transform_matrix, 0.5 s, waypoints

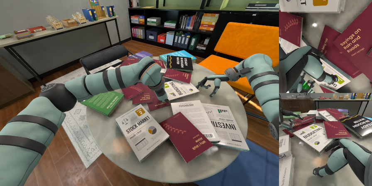R 690 -232 766, -54 41 -74, 71 69 -14, 41, tips 13 3 104, 13 76 105, 5 37 63. L 643 -19 788, 78 -15 -60, 59 49 64, 40, tips 13 -3 104, 13 -74 105, 5 -36 62. Base. Head 10 23. Camera 295 15 1145, 67 16 -72, 16 -99 -7
right matrix: -0.449 0.711 -0.541 0.690 0.600 0.689 0.407 -0.232 0.662 -0.142 -0.736 0.766; gripper: 0.041; thumb: 0.013 0.003 0.104; index: 0.013 0.076 0.105; middle: 0.005 0.037 0.063
left matrix: -0.200 0.590 0.783 0.643 0.857 0.492 -0.152 -0.019 -0.475 0.640 -0.604 0.788; gripper: 0.040; thumb: 0.013 -0.003 0.104; index: 0.013 -0.074 0.105; middle: 0.005 -0.036 0.062
base: 0.000 0.000 0.000
head: 0.170 0.405

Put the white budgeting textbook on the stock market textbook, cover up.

right matrix: -0.448 0.711 -0.543 0.684 0.598 0.689 0.409 -0.226 0.665 -0.141 -0.734 0.786; index: 0.013 0.076 0.106
left matrix: -0.199 0.588 0.784 0.646 0.857 0.492 -0.152 -0.026 -0.475 0.642 -0.602 0.808; gripper: 0.041; index: 0.012 -0.078 0.105; middle: 0.005 -0.036 0.063
base: 0.000 0.000 -0.001
head: 0.168 0.405
